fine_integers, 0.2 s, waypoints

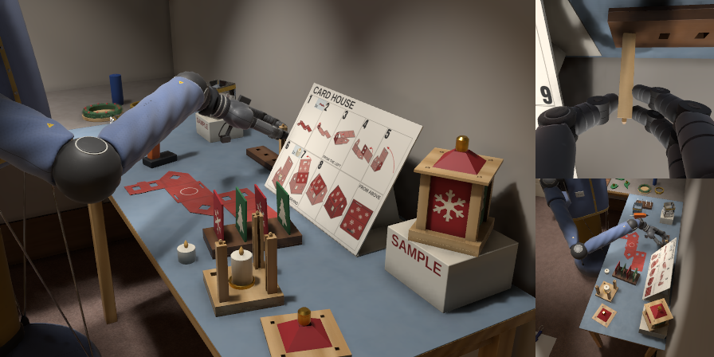R 702 445 120, 62 62 -48, -70 71 0, 13, tips 0 -18 176, 15 18 178, -15 18 178. Base. Camera 1301 -1001 644, -37 84 -39, 92 40 -1
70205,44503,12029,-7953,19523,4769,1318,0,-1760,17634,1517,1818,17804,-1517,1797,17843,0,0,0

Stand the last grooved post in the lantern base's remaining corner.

70214,44473,12237,-7951,19522,4770,40,0,-646,17244,1517,958,17535,-1517,823,17561,0,-4,-4
